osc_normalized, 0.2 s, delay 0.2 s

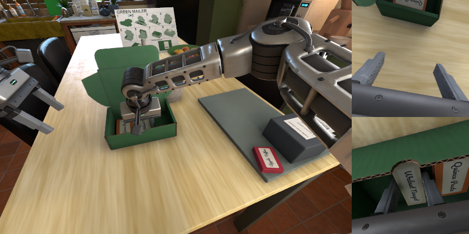R 512 -10 22, 31 0 -95, -1 100 0, 38. L 495 223 130, 0 -42 -91, -100 -1 0, 85. Base. Head -15 42. Camera 121 -22 398, 72 -19 -67, -26 -97 0

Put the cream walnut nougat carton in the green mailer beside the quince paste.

[0.001, 0.000, -0.003, 0.000, 0.000, 0.000, 0.16, 0.000, 0.000, 0.000, 0.000, 0.000, 0.000, -0.55, 0.000, 0.000, 0.000, 0.000, 0.000]
